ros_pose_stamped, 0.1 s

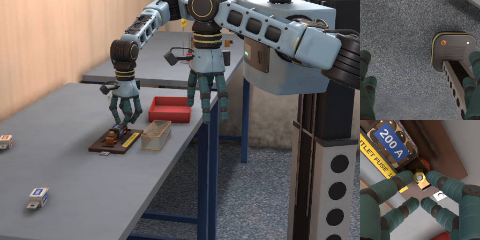R 447 -239 902, 0 0 -100, 49 -87 0, 14, tips 19 -15 131, 19 15 131, -19 8 129, -19 -9 129. L 362 359 1106, 0 0 -100, 0 -100 0, 112, tips 19 66 131, 19 -66 131, -19 -66 131, -19 66 131. Base. Camera 710 1544 1466, -23 -93 -30, -97 24 0
right_pose: {position: {x: 0.4472, y: -0.2395, z: 0.9018}, orientation: {x: 0.968, y: 0.252, z: 0.000, w: 0.000}}
right_gripper: {position: 0.0135}
right_thumb: {thumb_x: 0.0191, thumb_y: -0.0149, thumb_z: 0.1307}
right_index: {index_x: 0.0186, index_y: 0.0148, index_z: 0.1310}
right_middle: {middle_x: -0.0186, middle_y: 0.0083, middle_z: 0.1286}
right_ring: {ring_x: -0.0186, ring_y: -0.0088, ring_z: 0.1285}
left_pose: {position: {x: 0.3618, y: 0.3593, z: 1.1058}, orientation: {x: -1.000, y: 0.000, z: 0.001, w: 0.000}}
left_gripper: {position: 0.1117}
left_thumb: {thumb_x: 0.0186, thumb_y: 0.0661, thumb_z: 0.1310}
left_index: {index_x: 0.0186, index_y: -0.0661, index_z: 0.1311}
left_middle: {middle_x: -0.0186, middle_y: -0.0661, middle_z: 0.1311}
left_ring: {ring_x: -0.0186, ring_y: 0.0661, ring_z: 0.1310}
base: {forward: 0.0000, left: 0.0000, turn_left: 0.000}

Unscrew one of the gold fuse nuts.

right_pose: {position: {x: 0.4442, y: -0.2306, z: 0.9014}, orientation: {x: 1.000, y: 0.010, z: 0.000, w: 0.000}}
right_gripper: {position: 0.0123}
right_thumb: {thumb_x: 0.0192, thumb_y: -0.0138, thumb_z: 0.1304}
right_index: {index_x: 0.0186, index_y: 0.0141, index_z: 0.1309}
right_middle: {middle_x: -0.0186, middle_y: 0.0084, middle_z: 0.1286}
right_ring: {ring_x: -0.0186, ring_y: -0.0089, ring_z: 0.1285}
left_pose: {position: {x: 0.3620, y: 0.3594, z: 1.1057}, orientation: {x: -1.000, y: 0.000, z: 0.000, w: 0.001}}
base: {forward: 0.0000, left: 0.0003, turn_left: 0.000}
